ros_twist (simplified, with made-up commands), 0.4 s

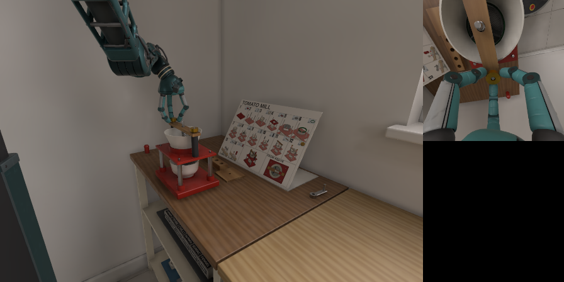R 271 491 234, 0 0 -100, -90 45 0, 29, tips 0 -24 153, 19 11 152, -19 11 151. Base. Camera 166 -354 420, 28 91 -32, 95 -30 -1

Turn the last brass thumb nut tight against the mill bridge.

twist: {linear: {x: -0.002, y: -0.002, z: -0.001}, angular: {x: 0.01, y: 0.00, z: 2.22}}
gripper: {position: 0.036}
thumb: {thumb_x: 0.000, thumb_y: 0.006, thumb_z: 0.000}
index: {index_x: -0.004, index_y: -0.003, index_z: 0.000}
middle: {middle_x: 0.004, middle_y: -0.002, middle_z: 0.001}
cmd_vel: {linear: {x: 0.000, y: 0.000}, angular: {z: 0.000}}
